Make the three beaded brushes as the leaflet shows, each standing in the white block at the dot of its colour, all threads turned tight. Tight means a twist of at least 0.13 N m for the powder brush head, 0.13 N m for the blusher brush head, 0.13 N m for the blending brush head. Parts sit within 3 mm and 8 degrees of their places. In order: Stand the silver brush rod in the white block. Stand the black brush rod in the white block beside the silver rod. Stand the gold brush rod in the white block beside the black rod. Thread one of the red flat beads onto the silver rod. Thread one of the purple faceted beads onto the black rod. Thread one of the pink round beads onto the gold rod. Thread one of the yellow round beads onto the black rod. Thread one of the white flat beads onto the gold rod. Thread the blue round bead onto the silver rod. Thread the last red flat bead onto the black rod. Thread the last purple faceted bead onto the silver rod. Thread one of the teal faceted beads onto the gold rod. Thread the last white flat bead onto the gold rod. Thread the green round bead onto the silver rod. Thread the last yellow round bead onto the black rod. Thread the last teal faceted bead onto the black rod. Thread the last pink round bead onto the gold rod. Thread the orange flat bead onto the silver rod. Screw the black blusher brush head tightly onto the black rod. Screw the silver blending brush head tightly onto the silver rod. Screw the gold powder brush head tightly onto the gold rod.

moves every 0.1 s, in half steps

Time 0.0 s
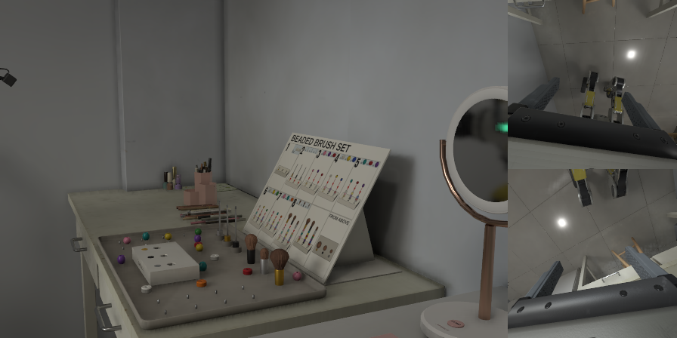C509 R336532494500600500487500599110e320490425 L336531566500600500513500401110e287489617

hold
B503500496
B511500486
B522499472
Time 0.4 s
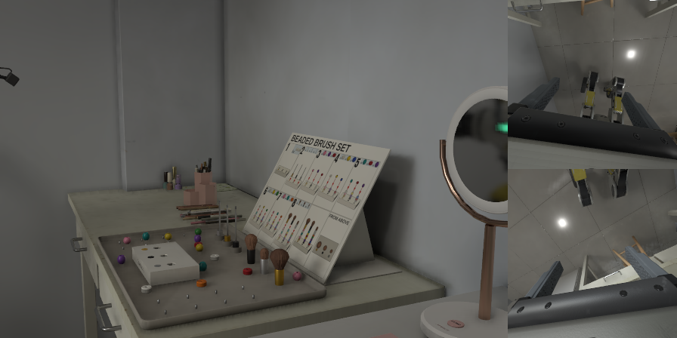C509 R338531492500600500489500599110e321490424 L340531564500600500510500401110e291489617

B533499458
L504502498 B542498447
R501500498 B549498438
B554497431
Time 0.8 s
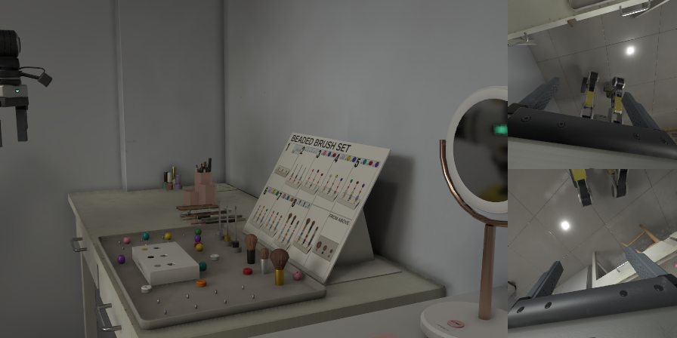C509 R352532479500600500506500600110e324490415 L367531549500600500494500400110e323489610

L501500498 B557496427
B557496426
B556496428
R498500499 B552496432
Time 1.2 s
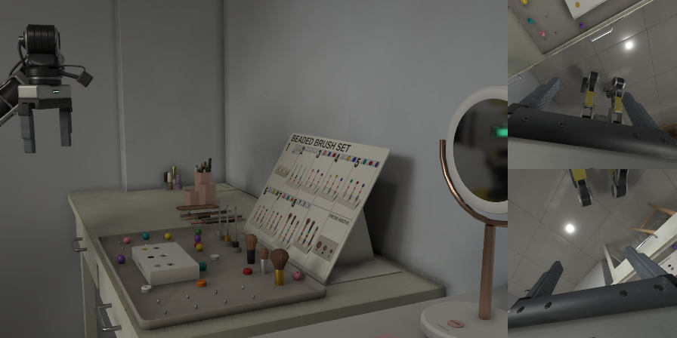C509 R368532458500600500528500596110e326490402 L398531523500600500472500404110e368489593

B547497439
B539498449
B530499461
B520499474
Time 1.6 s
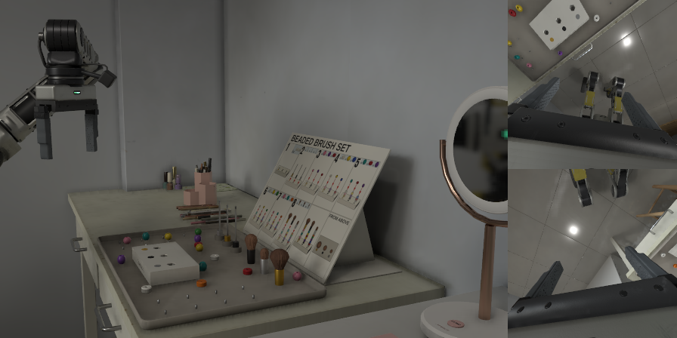C509 R375532443500600500541500591110e325490393 L414531503500600501458500409110e397489574

R500500503 L498498503 B509500488
B504500502
B505500515
B511500527
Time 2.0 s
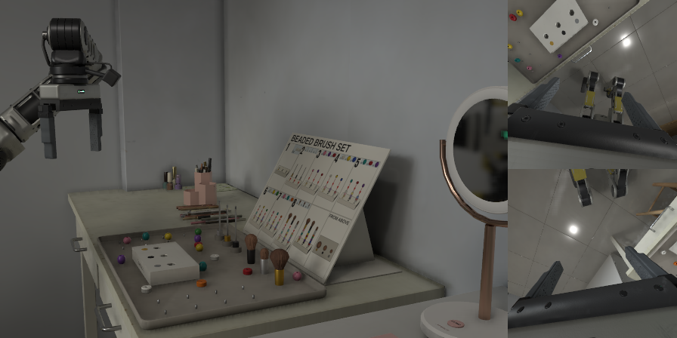C509 R378532443500600500540500592110e328490391 L416531504500600500460500408110e401489573

R503500500 L502502501 B518501538
B523501548
B527502557
B530502565
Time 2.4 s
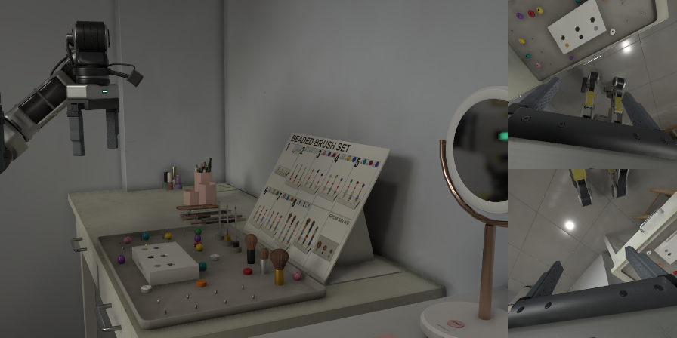C509 R396532450500600500525500597110e352490391 L424531516500600500475500403110e398489581

R500500503 B532502571
B534502575
B535502578
B535503578
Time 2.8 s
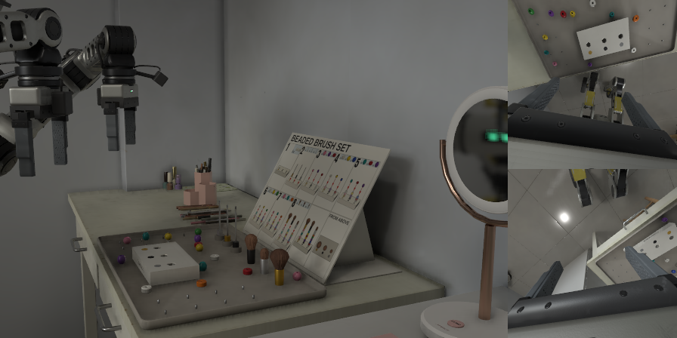C509 R420532466500600500502500600110e389490398 L432531536500600500497500400110e392489593

L499500502 B535503576
B533502573
L500500500 B530502568
B527502561
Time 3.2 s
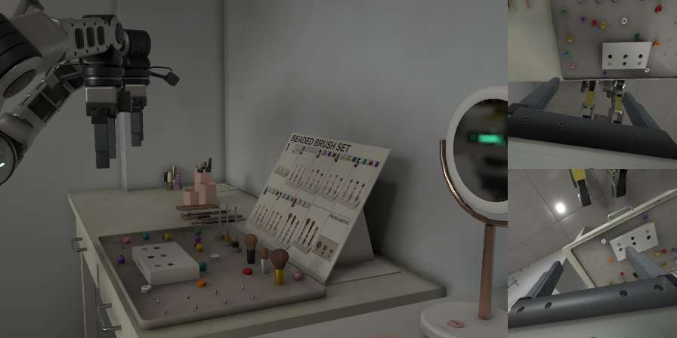C509 R438532485500600500481500598110e424490413 L434531556500600500519500402110e383489604

B524501552
B519500542
R500500497 B514500531
B509500520
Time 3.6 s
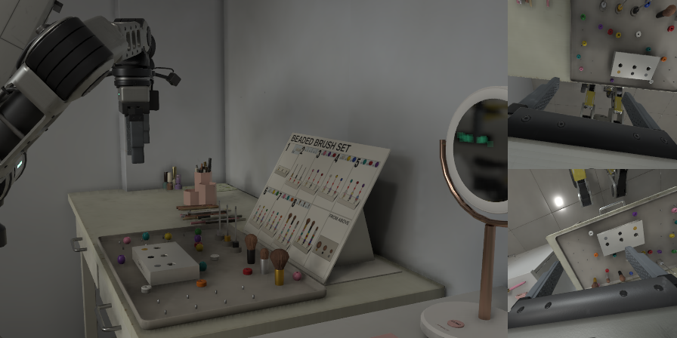C509 R446532496500600500470500595110e443490425 L434531567500600500530500405110e377489609

L501500498
hold
R500500497
hold
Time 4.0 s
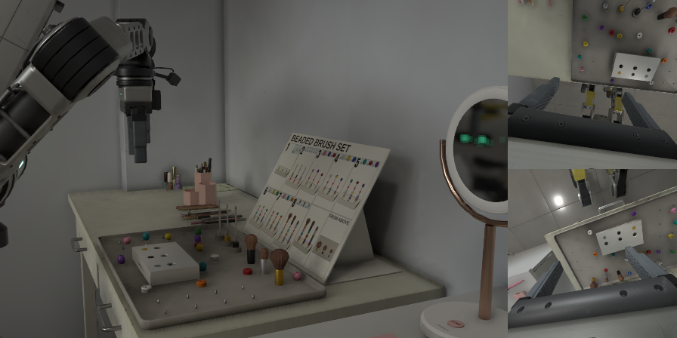C509 R447532497500600500469500595110e444490426 L434531567500600500530500405110e377489609

hold
hold
R528514502500514500460 L520516507500500500460
R557528503500528500460 L541532514500500500460
R578540504500532500460 L558546519500500500460
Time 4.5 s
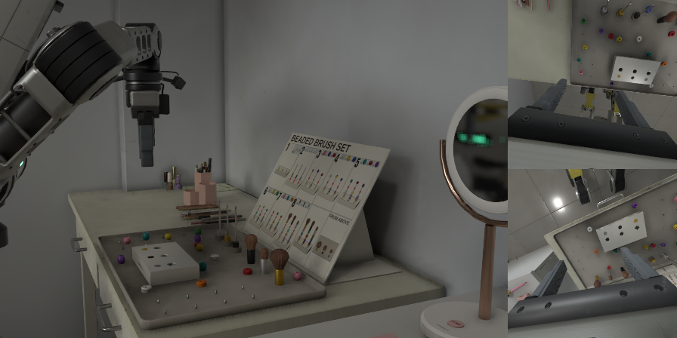C509 R453535497500600500479500598080e446491426 L439534569500600500530500405072e380490609

R587544502500532500460e519520508 L562548519500498500460
R590546505500532500461e518518513 L564550521500498500460
R590546505500532500500 L565552522
R590546505501532498500 L565554522e542520488
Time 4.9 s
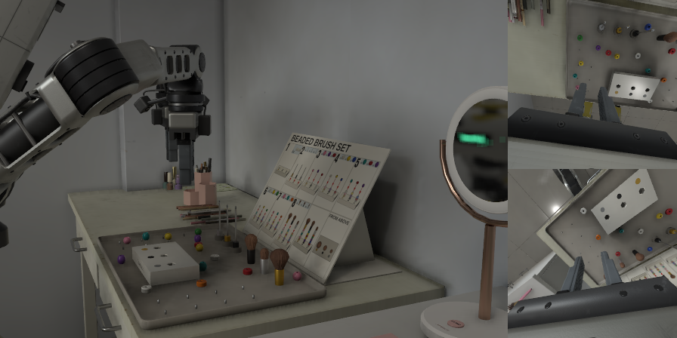C509 R472544498499600500503500600031e450496429 L452545573499600500531500405022e390495608

R590546505501532498500 L564554521e544522487
R590548505501532498500 L564554521e545526485
R590548505498532499500 L565554522e546528483
R590550505498534499500 L561554521
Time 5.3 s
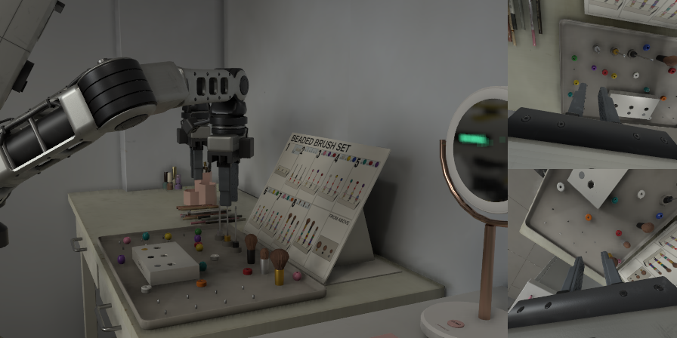C509 R489553498499600500524500597031e455502436 L465555577499600500531500405022e400500604

R585550504501534498500 L558552519501498498500
R573546505501532498500 L550550516
R555540505501530498500 L538542512
R529524504501518498500 L520524507
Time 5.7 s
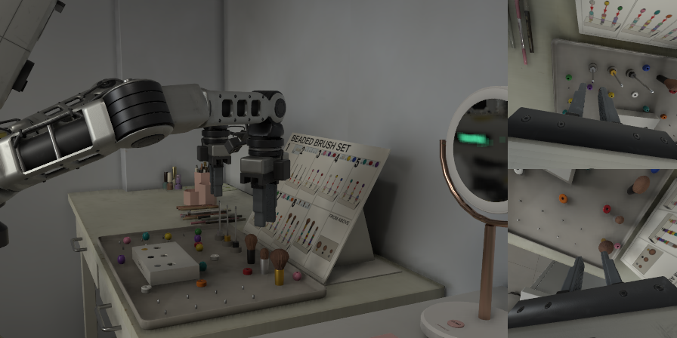C509 R507565499499600500549500587031e460509444 L477568581499600500532500405022e408507600

R510508500 L506506502
hold
hold
L502520501
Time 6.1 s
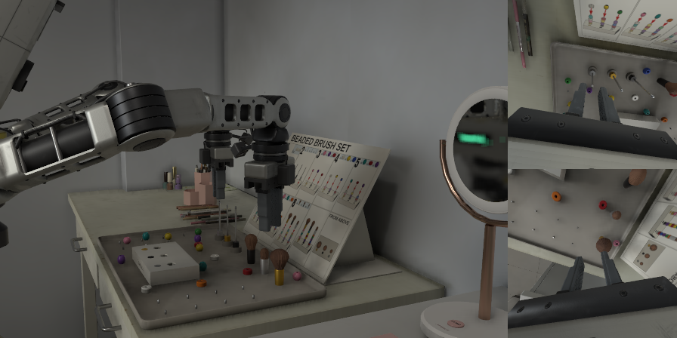C509 R508566499500600500552500586031e460510444 L478568581500600500532500405022e409508600

L503540502
L500542503
L499530502
L500516500
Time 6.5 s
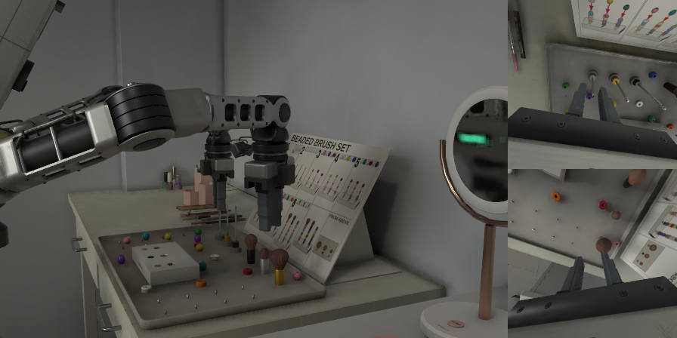C509 R508566499500600500552500586031e460509444 L478576581500600500532500405022e410511601

hold
hold
hold
L500500500498500499478
hold
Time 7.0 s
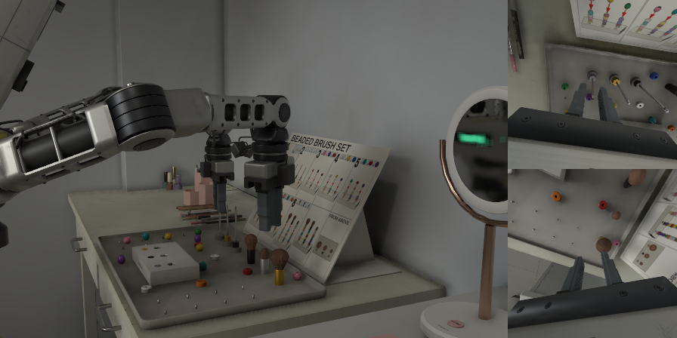C509 R508566499500600501552500586031e460509444 L478577581500600500532500405022e410512601

hold
hold
L500484500
L500454497
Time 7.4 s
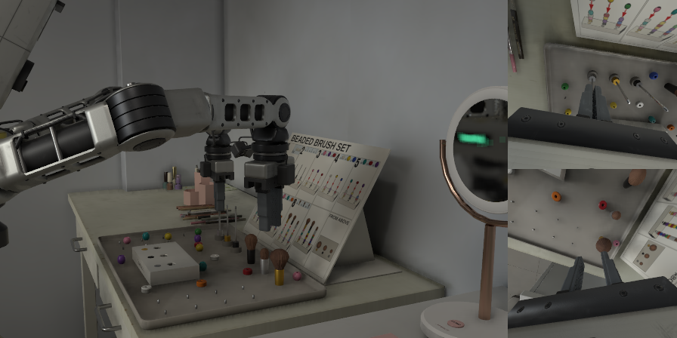C509 R508566499500600500552500586031e460510444 L478576581500600500532500405003e409511601

L493442475e495466487
L483452441
L477472415
L474484406
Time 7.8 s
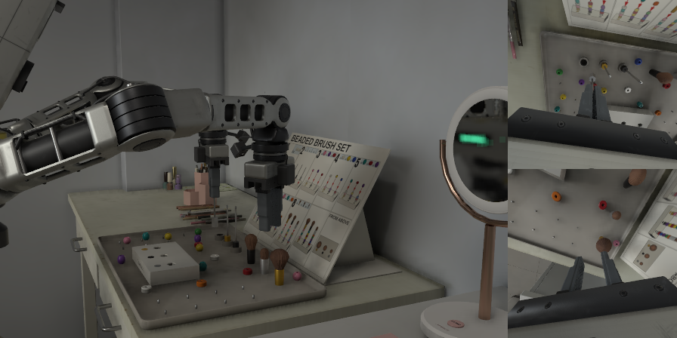C509 R508566499500600501552500586031e460510444 L475566571500600500532500405003e408504598

L472490402
L470494403
L473498403e514478463
L473498403e516478457
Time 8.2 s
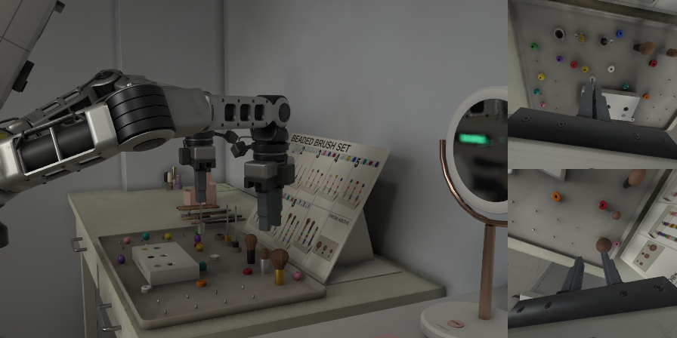C509 R508566499500600500552500586031e460510444 L470565552500600500532500405003e411500591

R500500500 L473500403e517482455
L472502404e516486453
L472504404
L472506404
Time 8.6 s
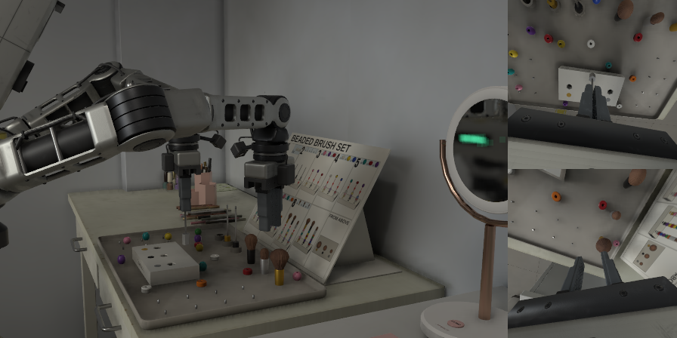C509 R508566499500600500552500586031e460510444 L463565529500600500532500405003e414497581

L475508411
L479514426
L486512451
L493506478
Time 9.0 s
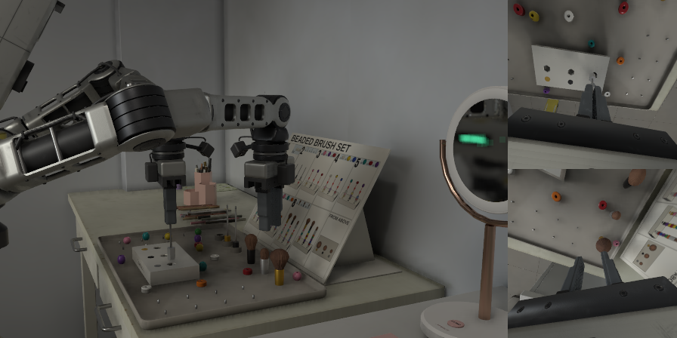C509 R508565499500600501552500586031e460510444 L458567514500600500532500405003e418496571

hold
hold
L502504501
L503506500500502500500
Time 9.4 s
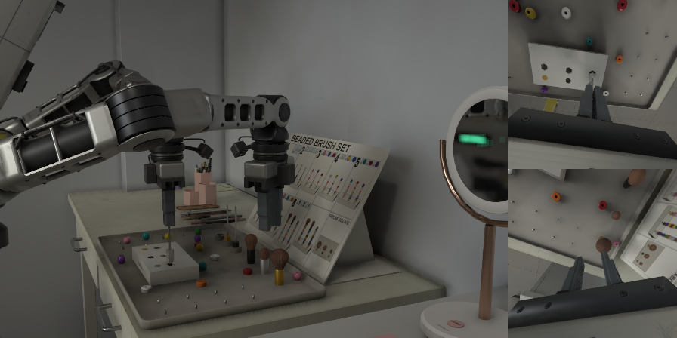C509 R508565499500600501552500586031e460510444 L458568513500600500532500405003e418497571

L503510500
L502514501
L499516502
L500516500
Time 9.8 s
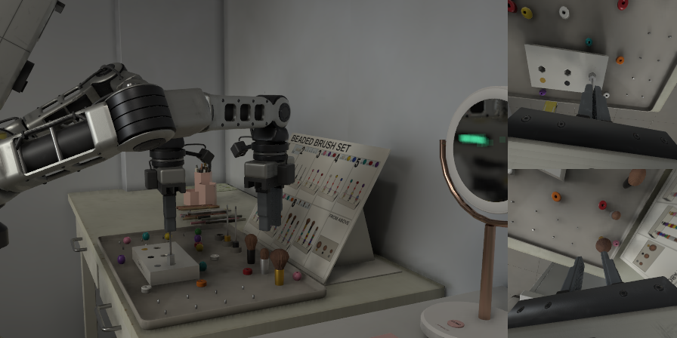C509 R508565499500600501552500586031e460510444 L458571513500600500532500405003e419498571

L500514500e501498496
L500512500e501498496
hold
hold
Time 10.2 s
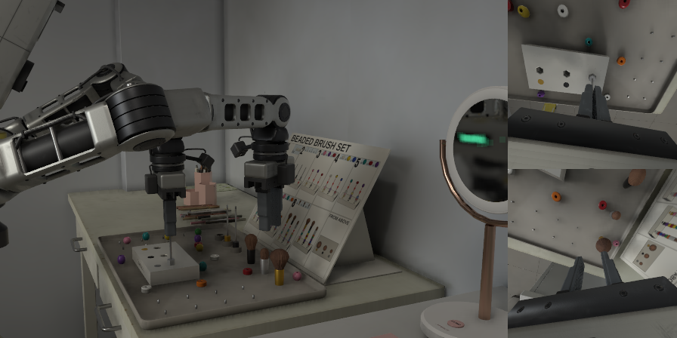C509 R508565499500600500552500586031e460510444 L458573513500600500532500405003e419498570

hold
L500502500500500500519
hold
hold
hold
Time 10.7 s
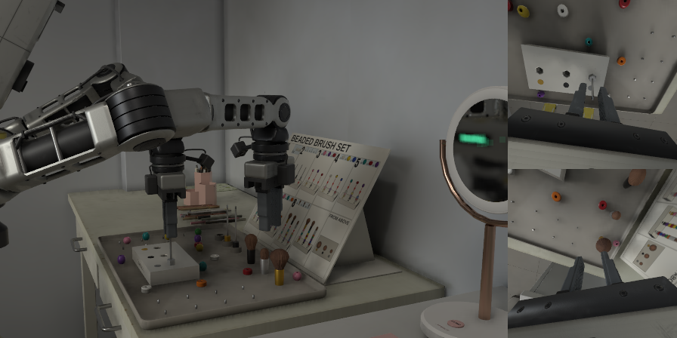C509 R508566499500600501552500586031e460510444 L458573513500600500532500405022e419498570

L502482501
L505450506500502500500
L518434527
L536440553500502500500
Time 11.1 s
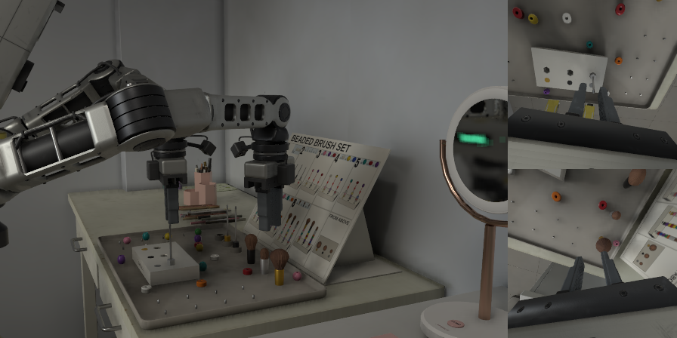C509 R508565499500600501552499586031e460510444 L460564515501600500531500405022e417496572

L553460574500504500500
L560480584500504500500
L560496589502504501500e503520524
L560508589502504501500e506522519
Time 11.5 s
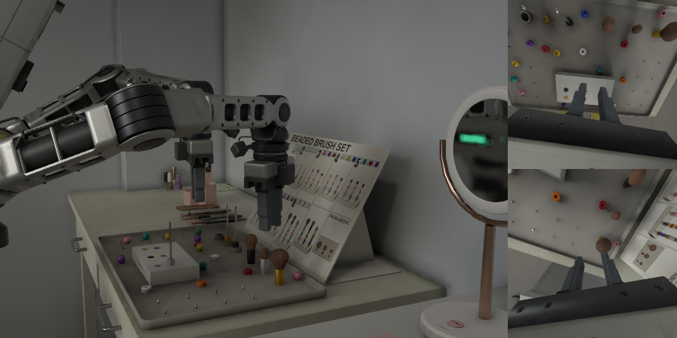C509 R508565499500600501552500586031e460510444 L470559530500600500528500404022e417499578

L561516587500504500500e510530517
L561522587
L557526579501504498500
L547530565501504498500
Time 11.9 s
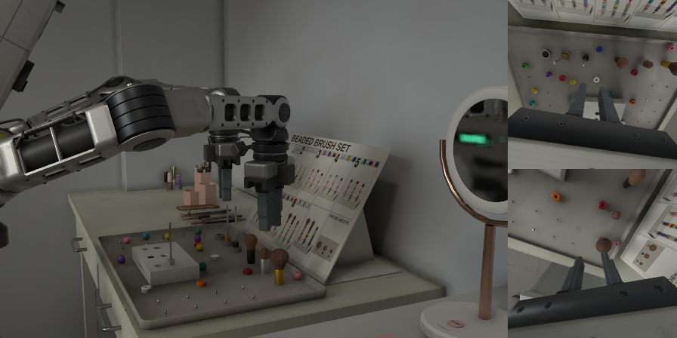C509 R508566499500600500552500586031e460510444 L485563550500600499525499403022e420506581

L530526544
L513514519
L502502504501502498500
hold
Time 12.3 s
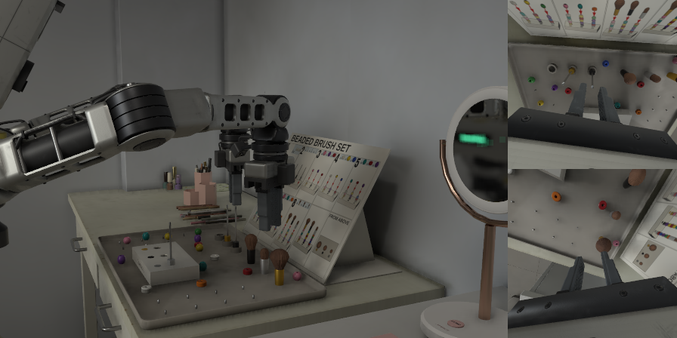C509 R508565499500600501552500586031e460510444 L489567556500600500524500403022e421510581

hold
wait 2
L501500498
hold
L500500497
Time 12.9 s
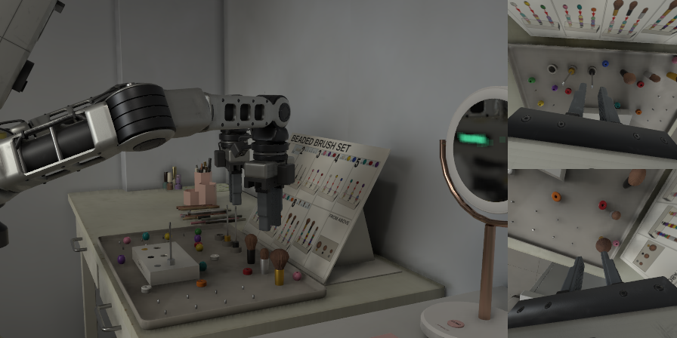C509 R508565499500600501552500586031e460510444 L489566556501600500524500403022e421510581

hold
hold
L502520501
L500538503
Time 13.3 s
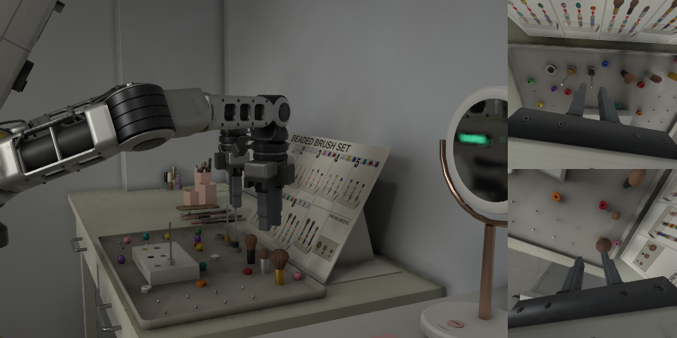C509 R508565499500600501552500586031e460510444 L489568556501600500524500403022e421510581

L500542503
L502530501
L500516500
hold
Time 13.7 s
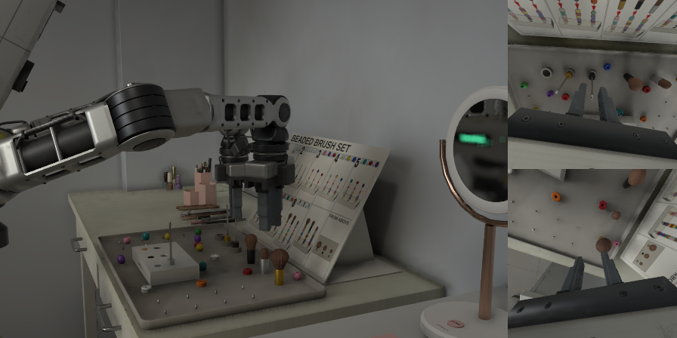C509 R508566499500600501552500586031e460510444 L489575556500600500524500403022e422513582

hold
hold
L500500500500500500478
hold
hold
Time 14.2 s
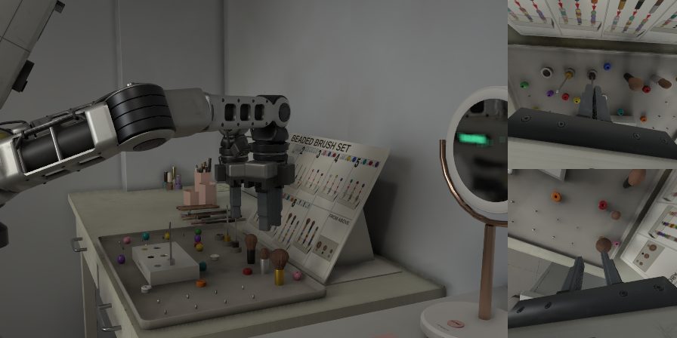C509 R508565499500600501552500586031e460510444 L489575556501600500524500403003e422513582

hold
L500496500
L500470500
L496444495
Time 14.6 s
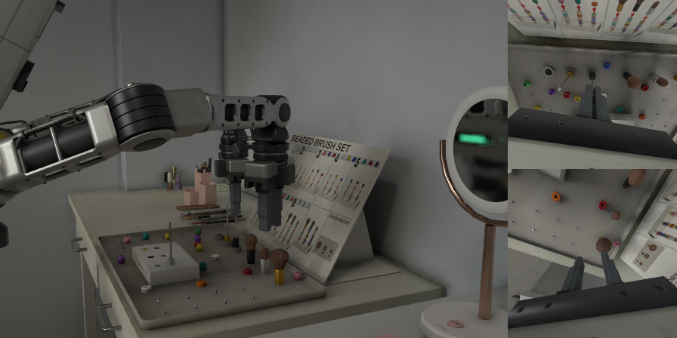C509 R508566499500600500552500586031e460510444 L489572556500600500524500403003e422512582

L471444475e484458501
L445460454e474452513
L430476443e470456518
L425486440499500502500e474462513
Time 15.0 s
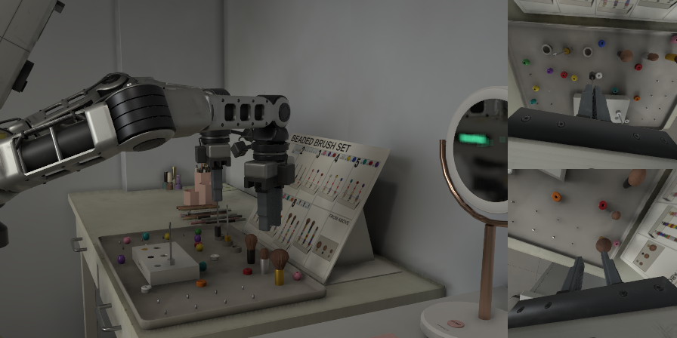C509 R508565499500600501552500586031e460510444 L477563546501600500524500403003e417503584

L423494439
L423500439
L425504437
L426506438
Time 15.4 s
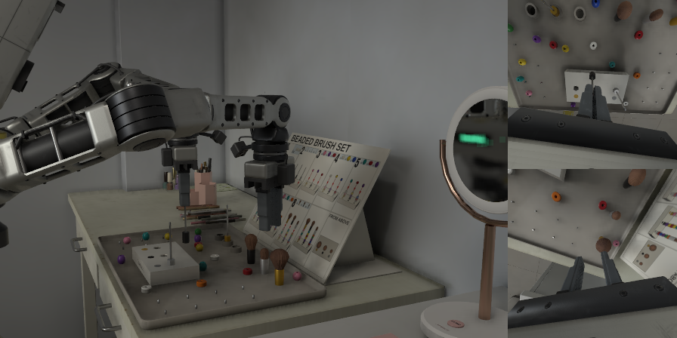C509 R508566499500600501552500586031e460510444 L463563535501600500524500403003e412497586

L436512448
L452516461e496486488
L473512479
L491504491
